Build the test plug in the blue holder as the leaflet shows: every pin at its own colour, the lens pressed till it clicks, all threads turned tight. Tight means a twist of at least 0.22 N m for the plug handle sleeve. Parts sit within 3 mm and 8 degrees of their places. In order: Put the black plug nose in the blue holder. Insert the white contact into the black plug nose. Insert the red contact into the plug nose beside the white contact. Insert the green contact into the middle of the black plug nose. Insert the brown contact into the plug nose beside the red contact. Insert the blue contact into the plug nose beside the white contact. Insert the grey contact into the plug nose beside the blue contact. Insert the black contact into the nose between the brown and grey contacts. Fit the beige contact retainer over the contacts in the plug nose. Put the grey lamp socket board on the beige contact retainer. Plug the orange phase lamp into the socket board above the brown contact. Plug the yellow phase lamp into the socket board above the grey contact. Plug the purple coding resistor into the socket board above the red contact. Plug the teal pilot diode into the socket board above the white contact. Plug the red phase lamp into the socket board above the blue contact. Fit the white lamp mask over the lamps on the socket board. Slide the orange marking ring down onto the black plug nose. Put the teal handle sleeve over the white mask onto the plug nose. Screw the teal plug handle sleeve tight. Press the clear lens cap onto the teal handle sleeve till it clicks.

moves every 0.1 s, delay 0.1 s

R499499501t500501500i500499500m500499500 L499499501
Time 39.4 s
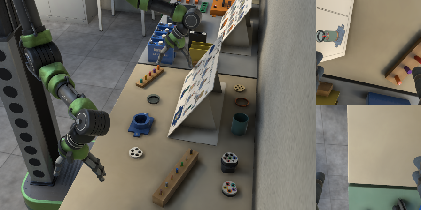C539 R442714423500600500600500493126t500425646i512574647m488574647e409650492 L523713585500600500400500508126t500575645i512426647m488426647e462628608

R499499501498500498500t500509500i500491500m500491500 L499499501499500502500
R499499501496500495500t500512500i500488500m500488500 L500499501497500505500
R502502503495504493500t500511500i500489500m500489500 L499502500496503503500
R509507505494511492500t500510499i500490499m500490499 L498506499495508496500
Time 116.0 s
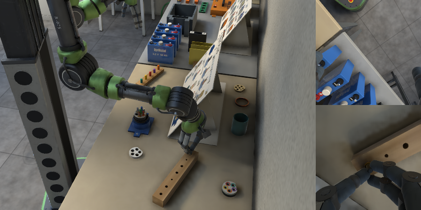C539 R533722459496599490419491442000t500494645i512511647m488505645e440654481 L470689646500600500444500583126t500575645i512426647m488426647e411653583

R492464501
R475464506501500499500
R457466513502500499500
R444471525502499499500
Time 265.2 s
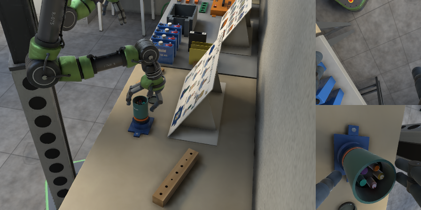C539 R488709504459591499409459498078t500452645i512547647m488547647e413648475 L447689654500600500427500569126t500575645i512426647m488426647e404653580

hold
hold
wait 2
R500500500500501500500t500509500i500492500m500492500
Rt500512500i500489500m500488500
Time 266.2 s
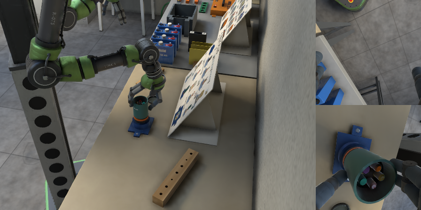C539 R488709505460591497409459492060t500460645i512538647m488538647e414648475 L447689654500600500427500569126t500575645i512426647m488426647e404653580

R499499497500536500500t500513498i500491499m500491499
R498499496500553500500m500492499
R498500495500565500500t500515498i500489499m500489499
R497500495500571500500
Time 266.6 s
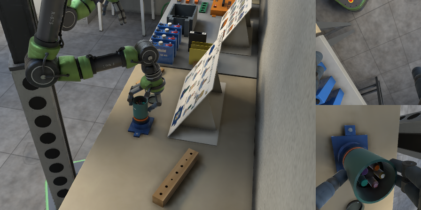C539 R488709504461591510412459523058t500462645i512537647m488537647e412647476 L447689654500600500427500569126t500575645i512426647m488426647e404653580

R496500496500573500500
R495500497500574500500
R495500498500573501500
R495500498500573501500
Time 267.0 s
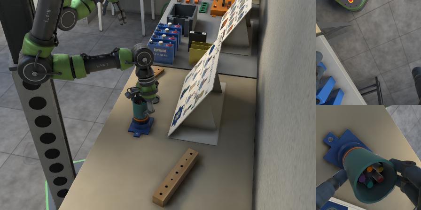C539 R487709504481591536455459579057t500462645i512537647m488536647e406645477 L447689654500600500427500569126t500575645i512426647m488426647e404653580

R494500499500573501500
R494500501500574501500
R495500501500574500500
R496500502500574500500
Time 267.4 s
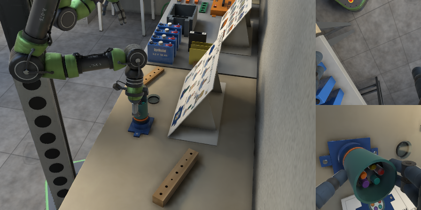C539 R486709504513591539527459587057t500462645i512537647m488536647e402642475 L447689654500600500427500569126t500575645i512426647m488426647e404653580

R496500503501573500500
R497500504501573500500
R498500504501574500500
R499500504501574501500
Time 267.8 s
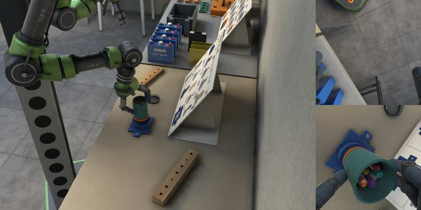C539 R486709504537591517582459540057t500462645i512537647m488536647e401641467 L447689654500600500427500569126t500575645i512426647m488426647e404653580

R500500504501574501500
R500499504501574500500
R501499504500574500500
R502500504500574500500
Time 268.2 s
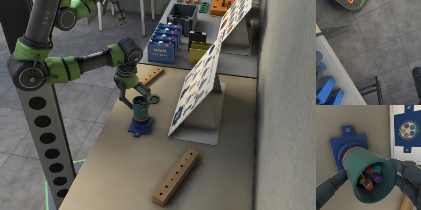C539 R486709505538591485585459467057t500462645i512537647m488536647e407643463 L447689654500600500427500569126t500575645i512426647m488426647e404653580

R502500503501574500500
R503500502501574499500
R503500501500574499500
R504500501500572500500
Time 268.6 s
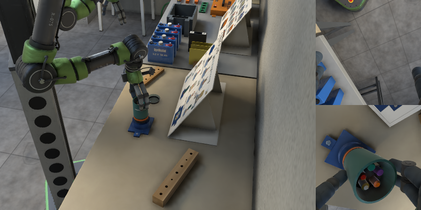C539 R486710505514591462534459415057t500462645i512536647m488536647e412645465 L447689654500600500427500569126t500575645i512426647m488426647e404653580

R503500500500562500500
R503499500500549500500
R501499500500531499500
hold
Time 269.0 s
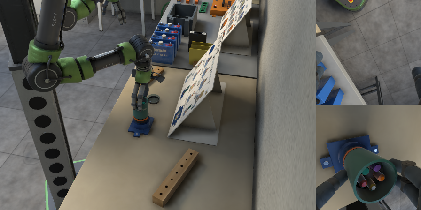C539 R487710505486591462469459414057t500462645i512537647m488536647e415647469 L447689654500600500427500569126t500575645i512426647m488426647e404653580

hold
R500500499500502500500
hold
hold
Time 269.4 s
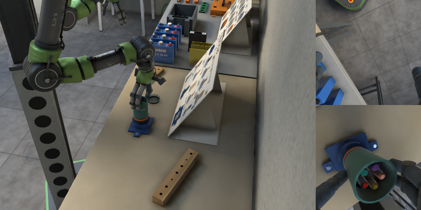C539 R487710505481591464457460419057t500462645i512537647m488536647e415647470 L447689654500600500427500569126t500575645i512426647m488426647e404653580

hold
R499499500t500507499i500495499m500495499
R499499500499497500500t500499500i500499500m500499500
R499499500499491500500t500498500i500501500m500501500
R498500500500481500500t500498500i500503500m500503500
